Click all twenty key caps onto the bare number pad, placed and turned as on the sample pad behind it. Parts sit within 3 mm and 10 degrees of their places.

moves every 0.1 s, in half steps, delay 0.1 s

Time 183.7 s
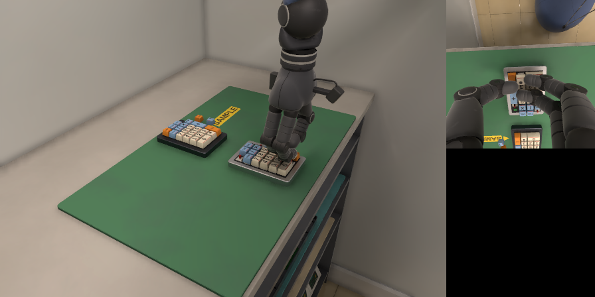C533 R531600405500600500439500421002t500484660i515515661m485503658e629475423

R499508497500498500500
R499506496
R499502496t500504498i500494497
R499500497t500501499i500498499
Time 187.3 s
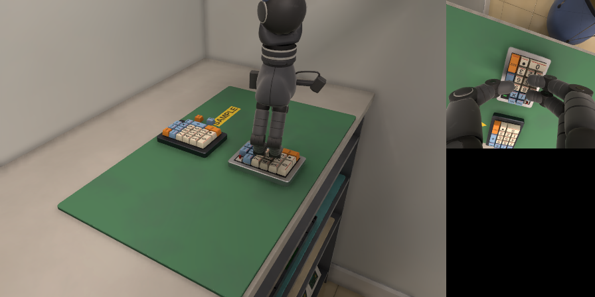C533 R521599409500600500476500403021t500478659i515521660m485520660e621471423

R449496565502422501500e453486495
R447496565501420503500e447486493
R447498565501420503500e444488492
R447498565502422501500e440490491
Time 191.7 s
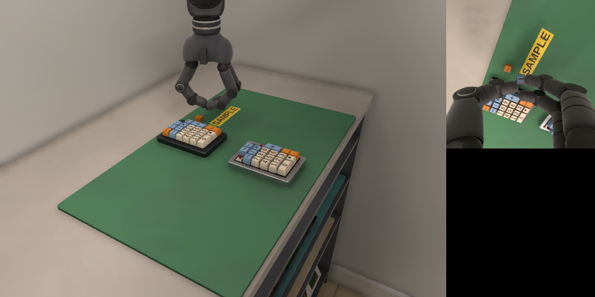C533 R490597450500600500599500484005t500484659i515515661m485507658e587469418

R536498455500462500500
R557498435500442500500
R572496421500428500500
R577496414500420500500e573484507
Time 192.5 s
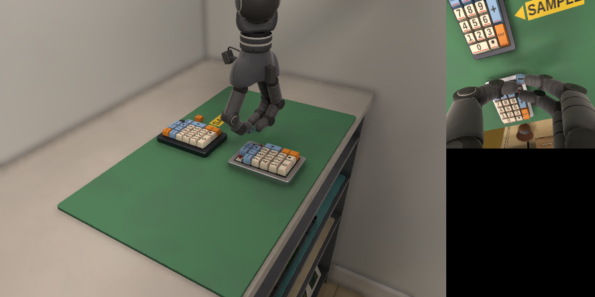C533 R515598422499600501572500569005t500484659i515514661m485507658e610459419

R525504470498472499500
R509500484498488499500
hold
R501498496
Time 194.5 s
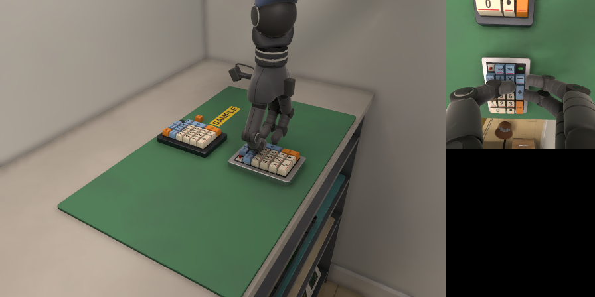C533 R521602416500600500555500583015t500479659i515518661m485516659e614459419

hold
Ri500501499m500502500
R499492496t500499500i500502499m500503500
R499486496
R501486498
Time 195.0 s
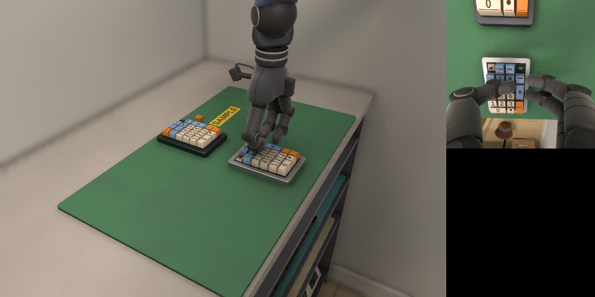C533 R521602416500600500555500583018t500479658i515519660m485519660e614459419

hold
R499496497
hold
hold
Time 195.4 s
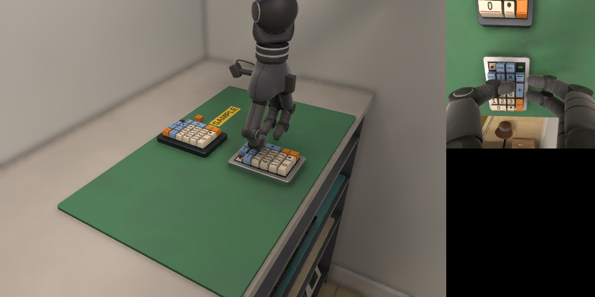C533 R521601416500600500555500583020t500479658i515520660m485521660e615458419

R501498511506500496500e491510503
R501500528511500491500e483522507
R499506523511500493500e487526508
R499512508
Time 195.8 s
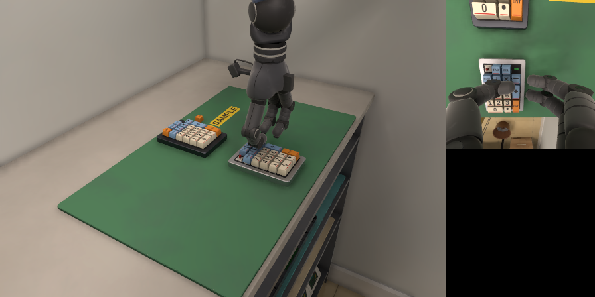C533 R521601420503600504555495583020t500479658i515520660m485521660e613460420

R500514500
R501514498t500499501
R501514498
Rt500498503
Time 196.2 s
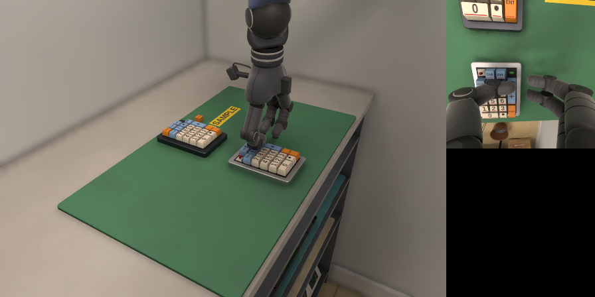C533 R521603421504600506555493583019t500480656i515520660m485521660e612463420

Rt500497504
hold
Rt500497505
R501494498497500501500t500496505
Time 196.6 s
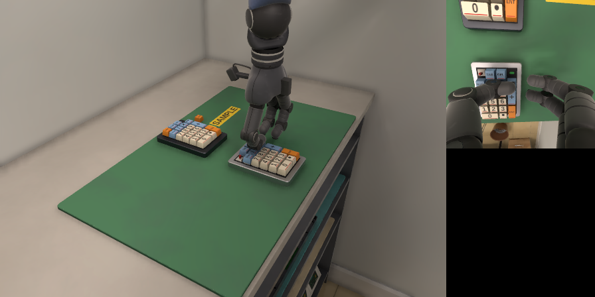C533 R521603421503600505555494583019t500480656i515520660m485521660e612463420

R500476500495500503500t500496506
R483470513494518504500
R458476530494544504500t500500499
R438488549497566503500t500502497
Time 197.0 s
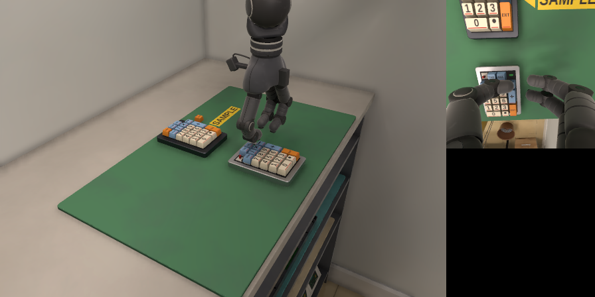C533 R518599424501600501563499577023t500476661i515520660m485521660e615463420

R420496562499584502500
R415498567500590500500e426538501
R412498568501592498500
R414496570503592499500
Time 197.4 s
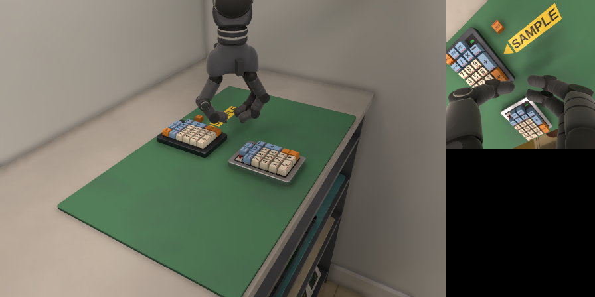C533 R501598438500600499597500524021t500478659i515520660m485521660e603470421

R416498569504592501500
R429504555504576501500
R450514538503554499500
R470512522503532499500
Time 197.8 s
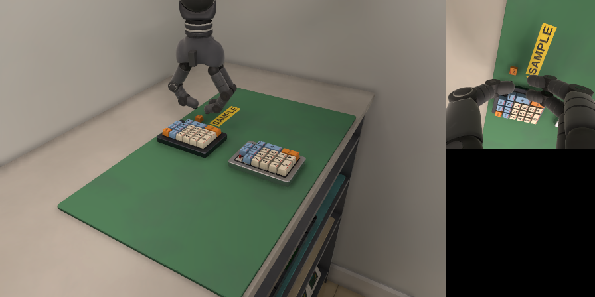C533 R483600452500600498591499459021t500478658i515520660m485521660e582481419

R489504507504512501500
hold
hold
R499516496502496501500t500501500i500499500m500499500
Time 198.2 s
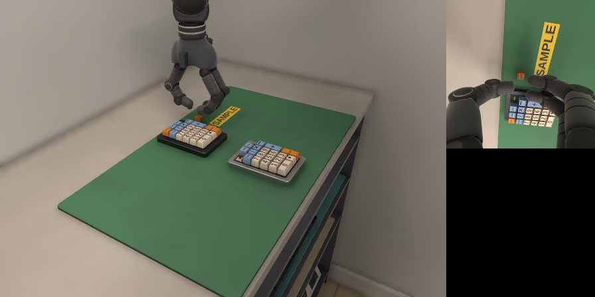C533 R482601454500600500589500454021t500478658i515520660m485521660e581482419

R499536496
R499534497t500503498i500498499m500498499
R501518498t500501500i500499500m500499500
R501504496t500502499i500498499m500498499
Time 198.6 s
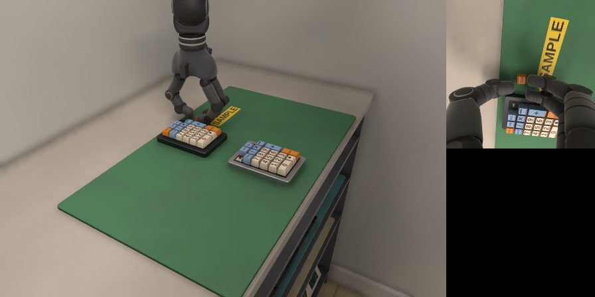C533 R482607454500600500590500455018t500479658i515519659m485520659e580486419

R501498496500500500500t500499501i500500501m500500501
Rt500501500i500499500m500499500
R499498497t500502501i500498501m500498501
Rt500504500i500496500m500495500
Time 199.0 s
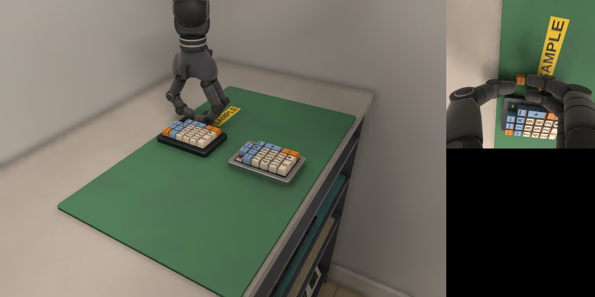C533 R482608453500600500590500455016t500480658i515518660m485519660e580486419

Rt500504500i500496500
Rt500504500i500495500m500495500
Rt500503500i500495500m500495500
Rt500498500i500501500m500495500
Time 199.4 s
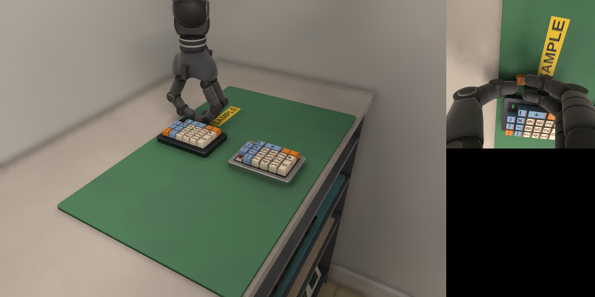C533 R482608454500600500590500455008t500484659i515515660m485514660e580487419

Ri500500499m500495500
Rt500501499i500499499m500501500
Rt500503499i500497499m500500499
Rt500505498i500496498m500499498
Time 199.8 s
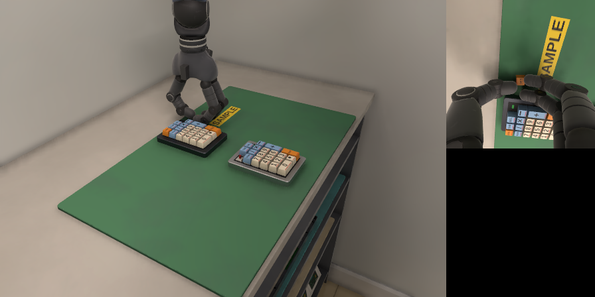C533 R482608454500600500590500455007t500483658i515515660m485510660e580487419

Rt500501500i500499500m500499500
Rt500502499i500498499m500498500
Rt500504498i500496498m500498500
Rm500497499
R499496497t500505498i500495498
